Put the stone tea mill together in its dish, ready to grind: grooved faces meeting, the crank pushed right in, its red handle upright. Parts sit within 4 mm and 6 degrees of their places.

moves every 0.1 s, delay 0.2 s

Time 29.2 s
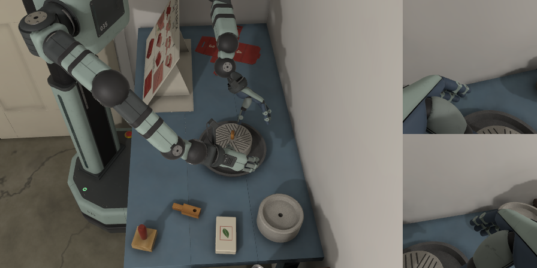C552 R533755435535566566584509447080t513489603i517590604m503590605r489590602e445674427 L544754466498570429402484487080t513511603i517414605m503410605r489410602e512692562

R505502501 L508503504498505498500
hold
hold
hold
hold
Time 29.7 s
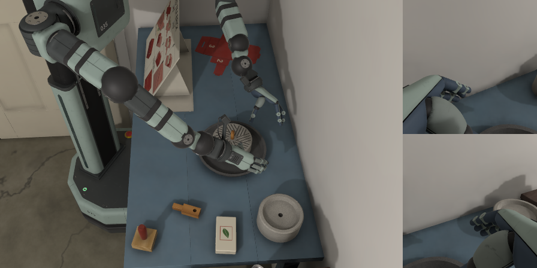C552 R540757436545567559574509433080t513489603i517590604m503590605r489590602e449676431 L553757469491567426400491504080t513511603i517414605m503410605r489410602e512692567

R499499501500501500500
L500500501
hold
hold
hold
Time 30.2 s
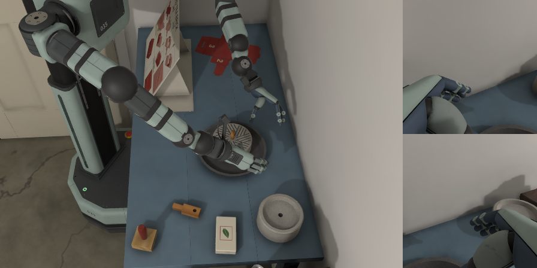C552 R540757437546567559573509433080t513489603i517590604m503590605r489590602e449676431 L553757469491567426400491504080t513511603i517414605m503410605r489410602e512692567

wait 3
B503496500
B508487501
B515476501
B521466501
B527458502
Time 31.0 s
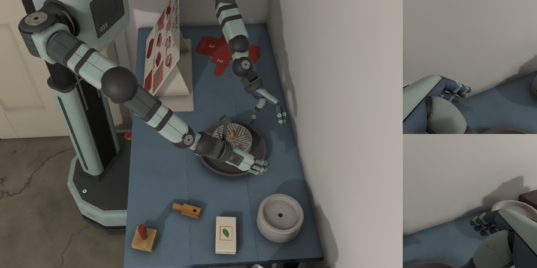C552 R541757434546567559573509433080t513489603i517590604m503590605r489590602e449676429 L554757466491566426400491504080t513511603i517414605m503410605r489410602e513693564

B531452502
B533449502
B534447503
B533448503
B531451502
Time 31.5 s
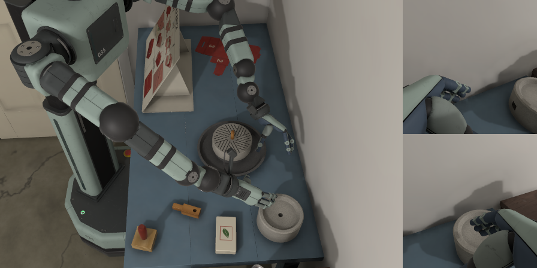C552 R544757401545567559574509433080t513489603i517590604m503590605r489590602e453676395 L557758433492567426400491503080t513511603i517413605m503410605r489410602e515693531

B528457501
B524463502
B518472502
B511483501
B504493500
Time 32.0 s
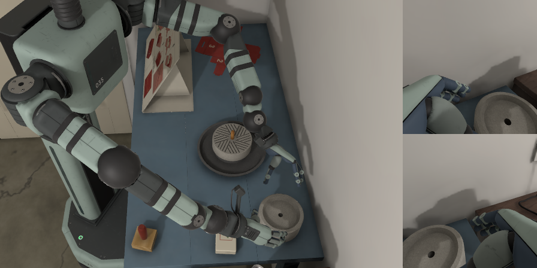C552 R548758375545566560574509434080t513489603i517590604m503590605r489590602e456675369 L560758407492567426400491502080t513511603i517413605m503410605r489410602e518692506

L499498505
hold
hold
hold
hold
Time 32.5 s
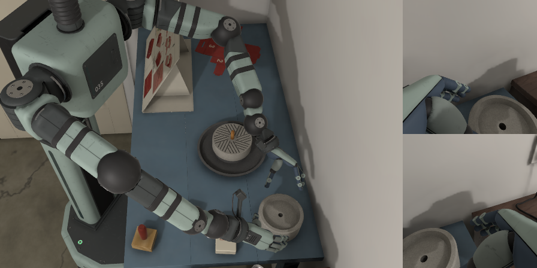C552 R547757375545567560575509434080t513489603i517590604m503590605r489590602e456675367 L560757407493567426400491502080t513511603i517413605m503410605r489410602e518692504

hold
hold
hold
hold
hold
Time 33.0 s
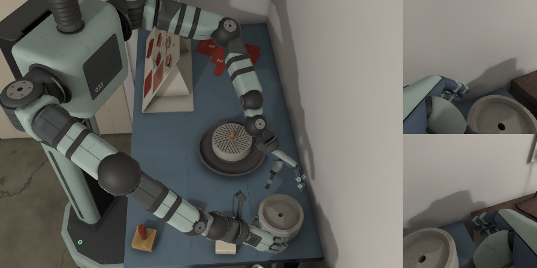C552 R548757374545567560574509434080t513489603i517590604m503590605r489590602e456676367 L560757406492567426400491502080t513511603i517412605m503410605r489410602e518693503

R499504506500503500500 L503504504500503500500
R499508511500506500500 L507508508500506500500
R499510513500507500500 L509509510500507500500
R500508512500506500500 L508508509500507500500
R499505508500504500500 L504505505
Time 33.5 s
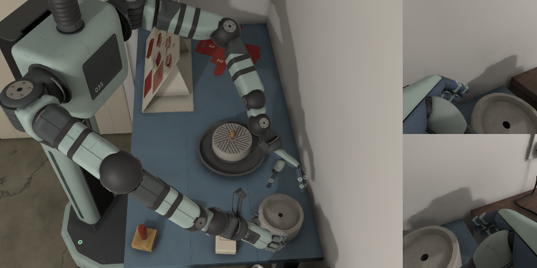C552 R548760376548566557571509430080t513489603i517590604m503590605r489590602e457676368 L562760408488567427401491508080t513511603i517412605m503410605r489410602e518693504

hold
hold
hold
hold
hold
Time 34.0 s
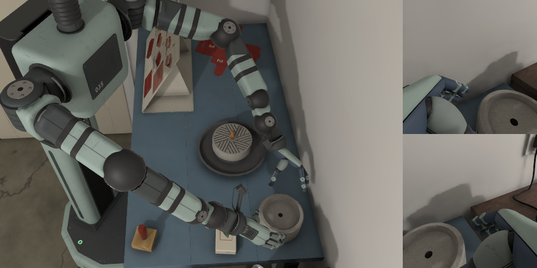C552 R548762379551566555567509426080t513489603i517590604m503590605r489590602e458677370 L564762410484567427401491513080t513511603i517412605m503410605r489410602e517694504

R500498501
hold
R499499501
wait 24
R498507501 L494505501
R498515502 L489511502
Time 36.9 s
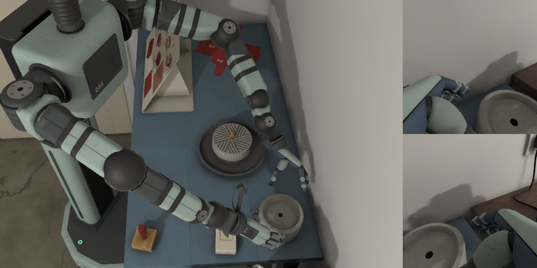C552 R548762379551567555567509426080t513489603i517590604m503590605r489590602e459677370 L564762410485567427401491513080t513511603i517412605m503410605r489410602e517694504

R498522503 L490519501
R498524503 L495525500
R497525502 L497527498
R498522503t500502501i500497501m500497500r500498500 L497523497t500497501i500501500m500502500r500503500
R502512510 L494513491
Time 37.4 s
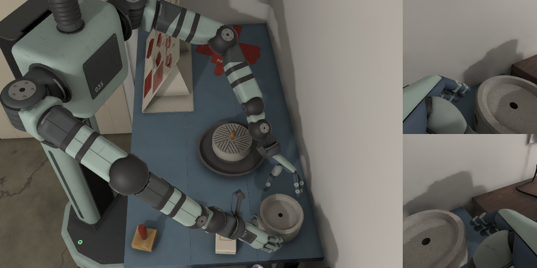C552 R548772380551567555567509427080t513489603i517590604m503590605r489590602e459685372 L561772410484567427401491513080t513511603i517412605m503410605r489410602e516699502

R506503517i500498501r500498500 L491503485
R508499519 L489499483
R508498520t501502501 L487498481
R507498517i502495502r500499500 L488499483499502500500
Rt503510503i503491504m501496501r500495500 L490498486i504505502
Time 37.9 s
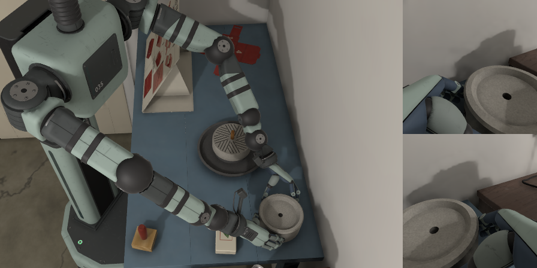C552 R550777385551567553566508425080t510488602i514594602m502589605r489588602e461692378 L559777405487568428401492510080t512509603i513409603m503412605r489413602e513704495

R505494513 L491495488t502498501i506507503m502502501
R504490513 L491490488t503498501i507508503m502503501
R504487512i504490504m503494501 L491487488t504497501i507510504
R504483512 L490483488i508511504
R504480512 L489480489t503492503i507509504m502504501r500503500
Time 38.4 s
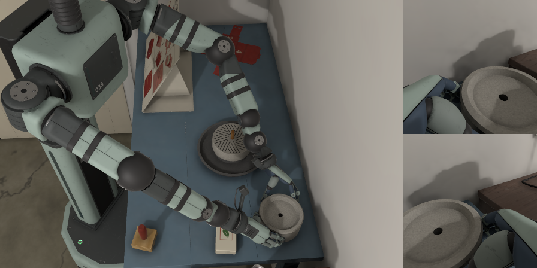C552 R551776386551568552565509425080t507489603i513595601m500591604r489583602e461691378 L559776404487568428401491509080t510510603i512408602m502411605r489413602e513703495

R503479513 L489481490i506507503r500504500e501497497
L490485490t503493502e499500496
R504488512
hold
Rt507506503i506489505 Lt504496502i506507504m502504501
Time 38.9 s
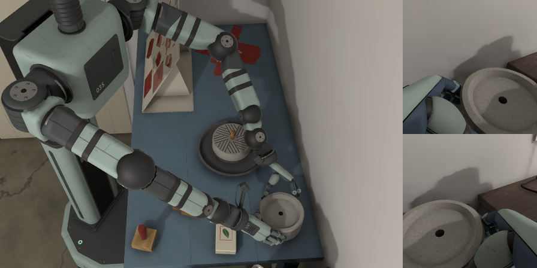C552 R551773386551568553565510425080t505491603i512596600m500593604r489584602e462686376 L559772404487568428401491510080t508509603i512407602m502410605r489416602e515700498

R503488512t507504502i506490505m504493502 L490490490t504498501i506506503m502503501
R501481514t507503502i506491505 L488482493t504499501i506506503
R499474518t507508503i504489505m503492502 L487475499i505507503
R496467526 L485467508
R491465533 L480467518t503493502i505511505m502507501
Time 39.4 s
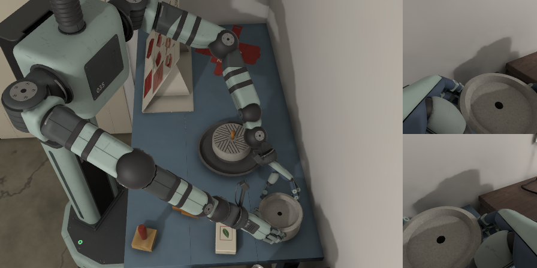C552 R550770387551568553565510425080t505488602i513595601m501593604r489584602e462684376 L558770405486568428401491510080t508510603i512405601m501407605r489416602e515699499

R485470540t503498499i503492503m502496500r501504500 L478469525i505509504
R483474541t501495499i503492503m503495500r501504501 L479476532t501501500i501500500m502505501r501497500
R486482534i503492503 L485484530t500504499m501500500
R493492520i502498501m504492502r500501500 L493492515e498499515
Ri500503499m501497501 L499498503r500499500e499503503
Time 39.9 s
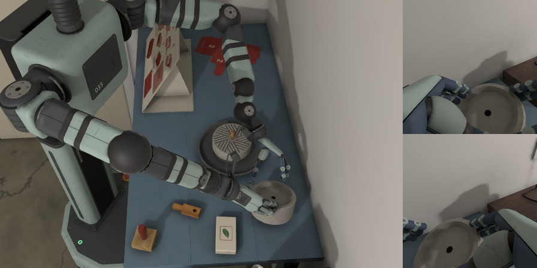C552 R544755402552567553566509425080t512493604i517585606m501593604r490588602e462669376 L549755417485567427401492512078t513505605i517415606m503413606r489414602e518689516

hold
Rm499501500
Ri500503499
Rm500501500
hold
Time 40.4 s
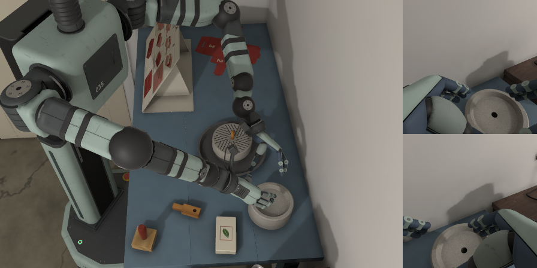C552 R543755405551567555567509426080t512492604i518584606m503586605r490588602e462667377 L548754419485567427401491513080t513508604i517415606m504413605r490412602e518689520

hold
R499500498r500499500 L500500500
R497503491500501500500t500498500i500504499m500503500r500502500 L504503500500501500500t500502500i500496499m500498500r500498500
R495506482 L510508502500502500500
R494509474500502500500 L515513503500502500500m500498500
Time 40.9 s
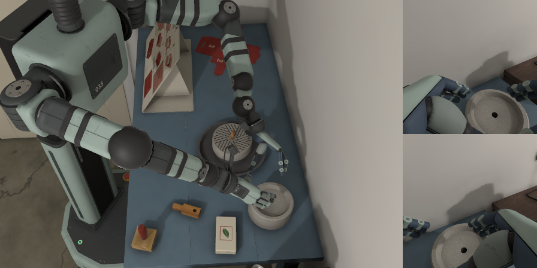C552 R543755405551567555567509426080t512492604i518585605m504587605r490587602e462667376 L549754419484567427401491513080t513508604i517415606m504413605r490412602e518689520

R494512472500502500500 L516517503500502500500t500501500
R495517476500502500500 L511520501500502500500
R496520483 L505523500
R498525492 L501524500
R499529498 L498525500
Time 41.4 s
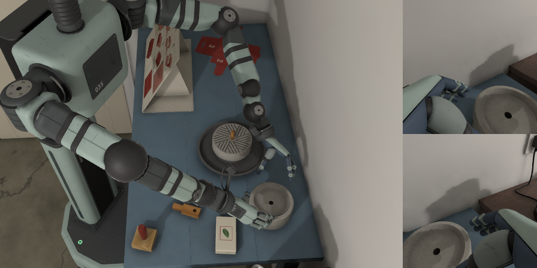C552 R541763391553567553564509424080t512490603i518589604m504590605r490590602e460673372 L556765420481567428402491517080t513510603i517411604m504411606r490410602e517694516

R499529502 L498523499
R500525503t500502501i500498501m500498500r500498500 L498520498t500498501i500502501m500502500r500502500
R502515506 L495512494
R504504510500501499500m500498500r500498500 L493503490
R506499512 L492499489
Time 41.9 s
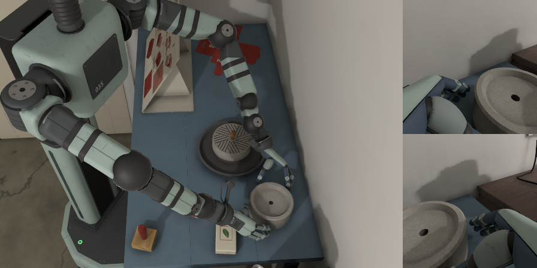C552 R542777392552567553564509424080t512492604i518588605m504588605r490588602e461686375 L555776419481567428402491517080t513510604i517413605m504412605r490412602e515701510

R506499513 L491499488
R507498515 L490499485
R507498516t503506502i502495502m500499500r500497500 L489499484e498506488
R507498515t504509503i503491503m501497500r500496500 L490499486t500498500i505504502r500501500e498505491
Rt504510503i503491503 L490498487t501492502i505508503m501503500r500504500e498503494
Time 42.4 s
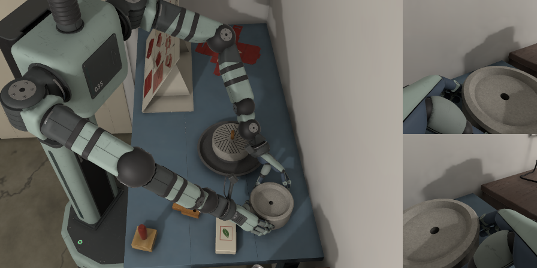C552 R544777395554567551563508423080t509489603i515593602m502589605r490587602e462688378 L553777415484567428401492514080t512509604i513408602m503411605r490412602e515702507

R506494513m502495501 L491495488r500504500
R506489512 L492490489m502505501
R505486512 L492486489
R505482511 L492482489
R503479511 L491479490
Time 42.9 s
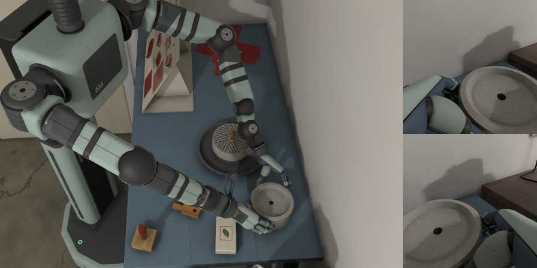C552 R545776396553568550562509422080t506491603i513595601m500592604r490584602e463687379 L553776414484568429401491513080t509507604i513403600m501408604r490416602e515702508

R502479511 L490480491r500502500
R502483510t507506503i505490505m504494502 L490484490
R504488509t507504502i505491504 Lt504497502i505511505m503506502r500501500
Rt507503502 Lt504498501i505510505
Rt507507503i505490505r500498500 Lt505499501m503505502
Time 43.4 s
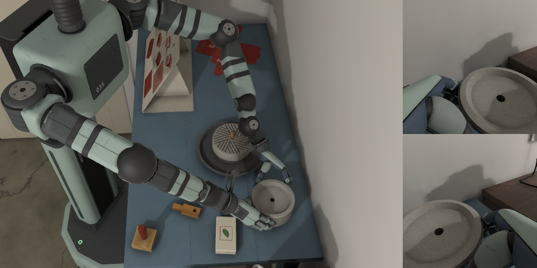C552 R544772397553568550562509422080t505491603i512596601m500593604r490584602e463682377 L553771414484568429401491514080t508506604i513403600m500408604r489417602e516699510

R504490510i506489505m503492502 L492491491t505495502i505511505m503507501
R503485511 L490486492t505492502i505512505
R502480512 L490481492
R502475512m503492501 L490477492
R503472513r500499501 L489474493
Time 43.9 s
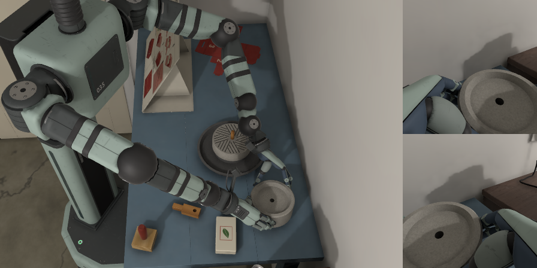C552 R544771397553568551562510422080t506491603i512596601m500594604r489584602e463681377 L553770414484568429401490514080t508508603i512404601m500408604r489416602e516698510

R503470513 L489472493t505492503
R502470514 L489471494
R500469517 L487471498t505493502i505509504
R498469522 L484471502t505494502
R495471529501497498500 L481473509t505492503i505510505
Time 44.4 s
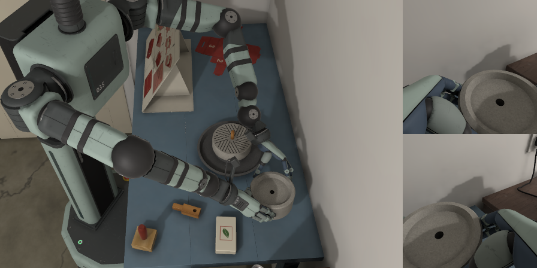C552 R543760399553568551562509422080t506491603i512596601m500593604r489584602e462670375 L552759417484568428401491513080t508509603i512405601m500408604r489417602e518690516

R493472535 L479475515
R491475539501497497500 L477477519e495493526
R489477540 L477479520498503499500
R489479539501497498500 L477480519
R489481539 L477481519
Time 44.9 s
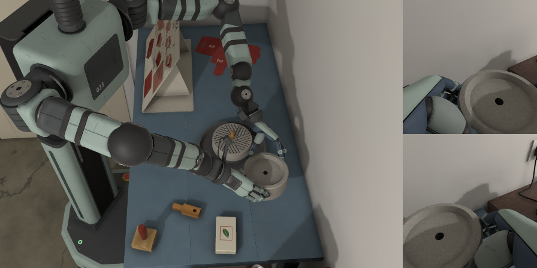C552 R538751411553568551563509423080t504490602i512596601m500593604r489584602e462664377 L546750428484568429401490513080t508508604i511404600m500407604r489416602e516686528

R488481539502497498500 L477482519
R488482540 L476483520497503500500
R488483540 L476484520m504507502
R487484541 L476485520
R487484541 L476485520498504499500
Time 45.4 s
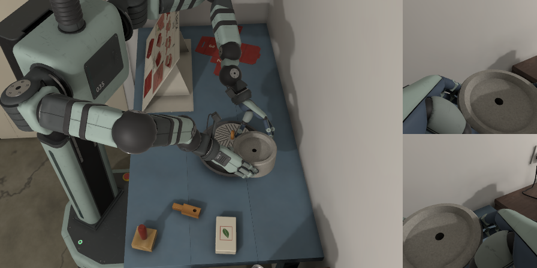C552 R531746427552568551564509424080t504490602i512596601m500593604r489584602e464660382 L538745444485568428401490511080t508508604i511403600m500407604r489416602e510682545

R487485540502497498500 L476486520
R487486540 L476487520
R487487539 L476488519498504499500
R488488536 L478489516
R490489532 L479490512498504499500
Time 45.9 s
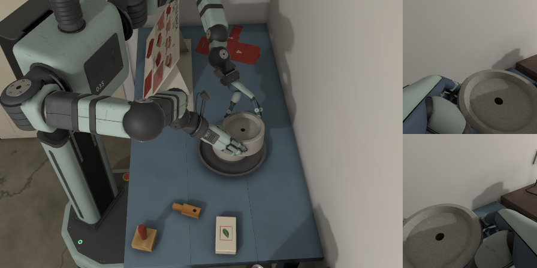C552 R523742443552568552565509424080t504490602i512596601m500593604r488584602e468662391 L530741461486568428401490511080t508507604i511403600m500406604r489416602e498679561

R492492527 L482492506
R494493522502497498500 L485494501
R497494516 L487495495t505494502
hold
hold
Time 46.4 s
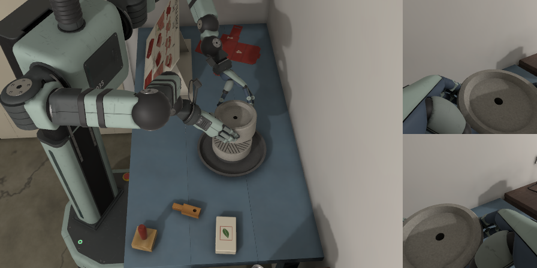C552 R518741453551568552565509425080t503491602i512596601m500593604r488584602e471665401 L525740471486568428401490510080t507507604i511403600m499406604r489416602e486678570

hold
R500498509504498500500 L491498488500505501500t505495502
R500504509506498501500 L490502488502504502500
R500505508505498500500 L491504488501504501500i507511506
R500504508 L491505488t505493502i506512506r501502501
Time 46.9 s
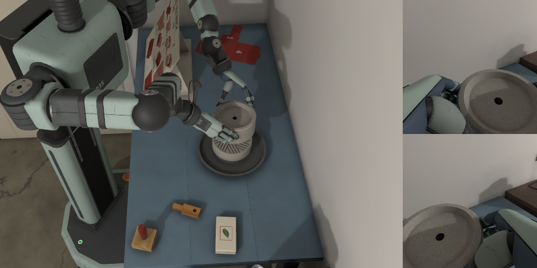C552 R518743453550568554565513425080t503491602i512596601m500593604r488584602e471666399 L525742471485570430401488509080t507508604i511403600m499406604r489415601e488678569

R501504509 L491505489498505499500
R500505510502498498500 L491506490
R500507510 L491509490
R501510509 L491511489
R502508509 L492509489t505495502i507511505r501501500
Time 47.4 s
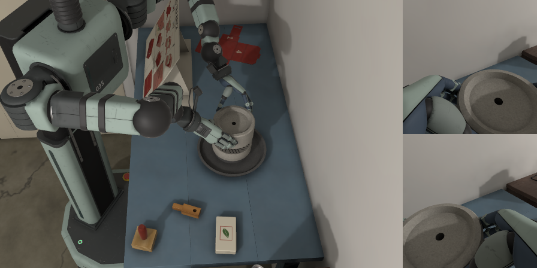C552 R518750453549567555565514425080t503491602i512596601m500593604r488584602e471670399 L525749471484571431401487509080t508507604i511403600m499406604r489415602e490679567

R501505509 L492506489t505497502i507510505m504507502
R501502509 L491504489t505498501
R501501509 L491503489t505497501
R501498509
L492499489
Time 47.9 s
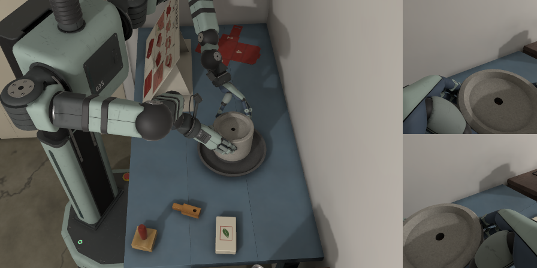C552 R518756453550567555565513425080t504490602i512596601m500593604r488584602e471674400 L525755471485571431401488509080t509508604i512402600m500406604r489415602e493681565

Lt504498501i506510505
hold
R501497508t506506503i503492504m502494502r501500500 L492498491t502498501i503507504m503505501
R498496502t502502501i501497502m501498501r501500500 L496497497t500499500i502502501m501502500r500501500
R493495494t499500500i500501500m500499500r500501500 L500496505t499500500i501500500m500500501r500499500
R490493486t500499500m500499500 L504494512i500499500m500499500
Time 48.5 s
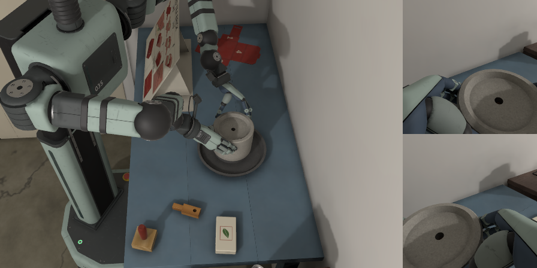C552 R517756453550566556565514426080t505490603i513596601m501594604r489584602e471674400 L525755471484570431401488510080t510509603i512403600m500406604r489415602e492681565

R487491481i500501500m500501500 L506492517t500501500m500499500r500498500
R490484485499499499500t504499500i502497501m501499500r500504500 L506486514499501499500t502503499i502501501m501502500r500495500
R494476492498500498500t505499501i504495503m502498501r500505500 L506479509497500498500t503502500i504505503m502503501
R497472496497500498500t506500501i504495503 L506475506497500498500i504506504m502503501
R497474498496500499500t505506502i503496502m501496501r500498500 L504475504497500498500i503505503m502502501
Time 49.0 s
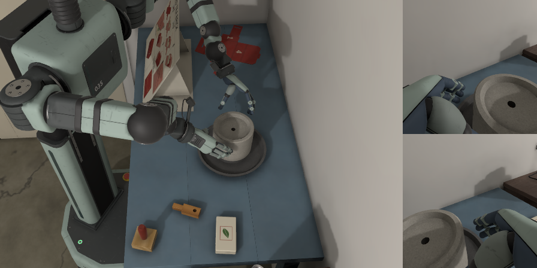C552 R513749446550566556567512426080t508489603i515592603m502592604r489588602e469668393 L529749478483568429401489513080t511511603i514405601m501407604r489410602e485678571

R495487495496503501500t503510502i502493502m501493501r501493500 L501483502m501502500
R493502490495507504500t501511501i501492501m500491500r500490500 Lt501500500i501502501m501501500
R491511482493512508500t500511500i500490500m500489500r500490500e505502522
R489515476491516511500t500510500i500490500m500489500r500490500e505492532
R488517472490519512500t500510500i500490500m500489500r500489500e504491535
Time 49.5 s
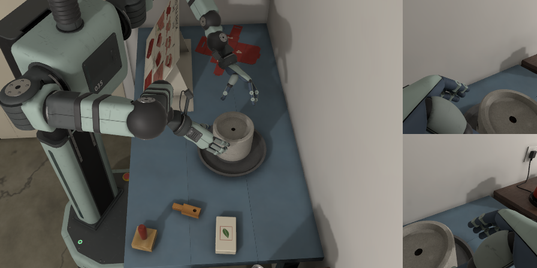C552 R511745441551573545559509419067t513501605i518581605m503581605r489580602e470666398 L530742479484567427401491513080t512511603i517411604m503410605r489410602e481677573

R487518470490521514500t500504500i500494500m500490500r500496500e502492529
R487519469492521515500t500504500i500495500m500495500r500496500e501495522
R487520468493521516500t500500499i500499500m501500500r500497500e500496517
R488520468494521517500t501511499i500494500m500498500e500500512
R489519469496520517500t500499500i500499500m500498500r500499500 L499499499
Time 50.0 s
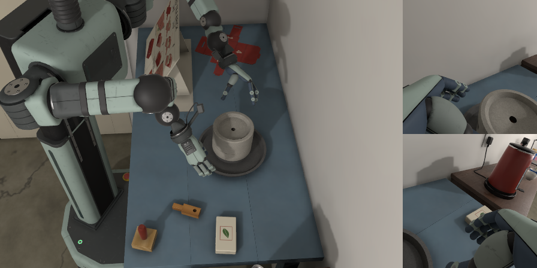C552 R505755426542589517526505404048t512510605i518571605m503569605r489571602e471662410 L530742479484567427401491513080t512511603i517411604m503410605r489410602e481677573

R488519470497520517500t500505500i500497500r500499500
R487520469498521517500t500496500i500500499e502517496
R489519470500519516500t500498500i500499500e501513498
R490516474501517514500
R492512480501513511500
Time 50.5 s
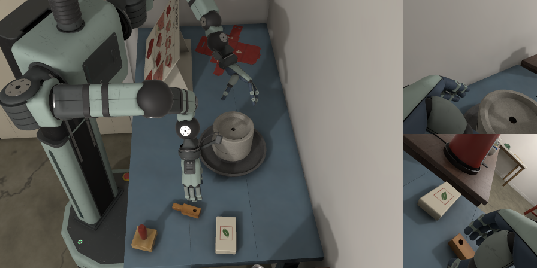C552 R498766408515599500486502401042t513513604i518567605m503568605r489568602e472667410 L530742479484567427401491513080t512511603i517411604m503410605r489410602e481677573

R494507486501509507500
R496503493
R498500498500501501500i500501500
hold
hold
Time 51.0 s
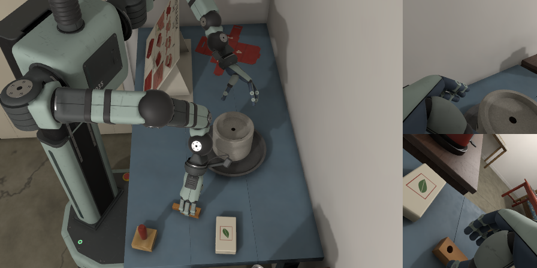C552 R495771400500600500469500405043t513511604i518567605m503568605r489568602e472673408 L530742479484567427401491513080t512511603i517411604m503410605r489410602e481678573

hold
R499500499
L499499498
hold
hold
L498498499
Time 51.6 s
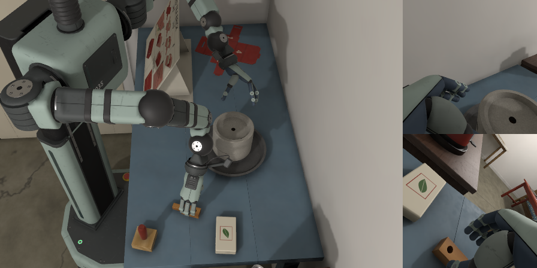C552 R495771400500600500469500405044t513511604i518568605m503568605r489568602e472673408 L530742478484567427401491513080t512511603i517411604m503410605r489410602e481678573

hold
hold
R498506500
R497513500
R497517500 L499500500
R497517499
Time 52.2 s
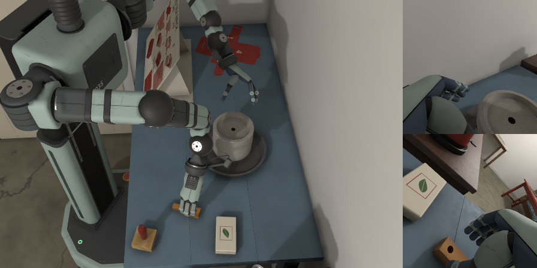C552 R495773400500600500469500405044t513511604i518568605m503568605r489568602e472674408 L530742478484567427401491513080t512511603i517411604m503410605r489410602e481678573

R497515499500499500500
R497512500
R498507500
R499502499500500499500
hold
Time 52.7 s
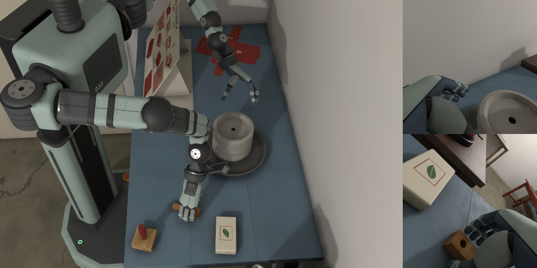C552 R494781400499600500470500405044t513511604i518568605m503568605r489568602e472681410 L530742478484567427401491513080t512511603i517411604m503410605r489410602e481678573

hold
hold
Rt500503500i500496500m500496500r500496500
Rt500505500i500495500m500495500r500495500
Ri500495500m500495500r500495500
Rt500504500i500495500m500495500r500495500
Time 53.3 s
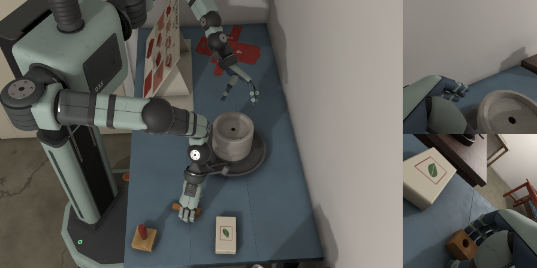C552 R494782400500600500470500405041t513512604i518566605m503566605r489566602e472682410 L530742478484567427401491513080t512511603i517411604m503410605r489410602e482678573

Rt500504500i500495500m500495500r500494500
Rt500504500i500495500m500495500r500494500
Rt500504500i500495500m500495500r500494500
Rt500504500i500495500m500495500r500494500
Rt500504500i500495500m500495500r500494500
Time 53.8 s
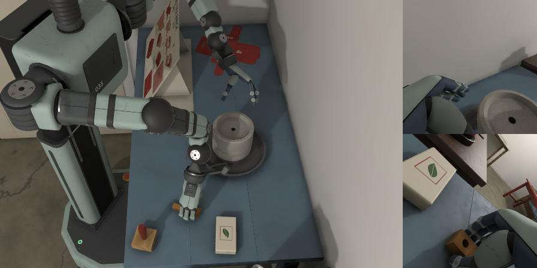C552 R494782400500600500469500405027t513519604i518558605m503558605r489558603e472682410 L530742478484567427401491513080t512511603i517411604m503410605r489410602e482678573

Rt500499500i500499500m500494500
Rt500505499i500498499m500499499r500498499
Rt500512497i500495498m500499498r500498499
Rt501519495i500492497m500498498r500498499
hold
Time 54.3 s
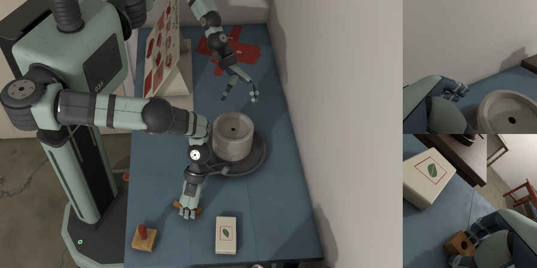C552 R494782400500600500470500405023t513519605i518555605m503554606r489552602e472682410 L530742478484567427401491513080t512511603i517411604m503410605r489410602e482678573

Rt500516496i499491498m500496499
hold
hold
hold
hold
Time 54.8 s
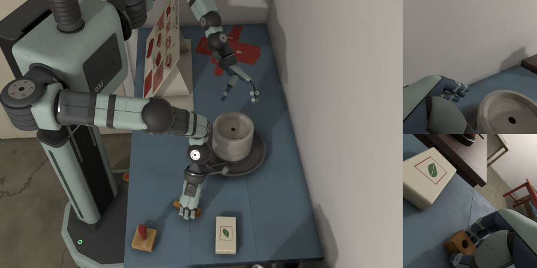C552 R494782400500600500469500405021t514521604i517555605m503554605r489553602e472682410 L530742478484567427401491513080t512511603i517411604m503410605r489410602e482678573

hold
hold
R498500499
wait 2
Rt499516496
hold
R499496500
R499490500
R499485499
R499483499
R501482502500498500500
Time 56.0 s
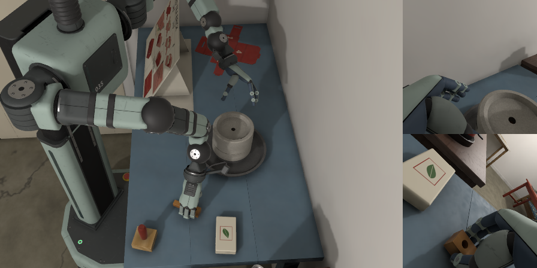C552 R494779400500600500470500405021t513521605i517555605m503554605r489553602e472679409 L530742478484567427401491513080t512511603i517411604m503410605r489410602e482678573

R505481505500494500500
R512478510500489500500t498516495r501497499
R518473515500484500500
R521468518500481500500
R522466519500479500500e497476508
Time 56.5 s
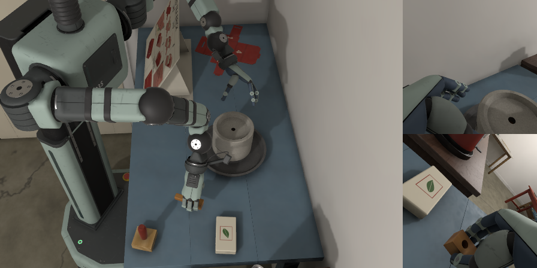C552 R497770402500600500478500402021t513521604i517555605m503554605r489553602e472671410 L530742478484567427401491513080t512511603i517411604m503410605r489410602e481678573

R522465518500479500500e498483502
R523465518501479500500e497482500
R522467517501480500500e497484500 L499499499
R520470516500482499500e496484502
R516475514500485499500e497488502
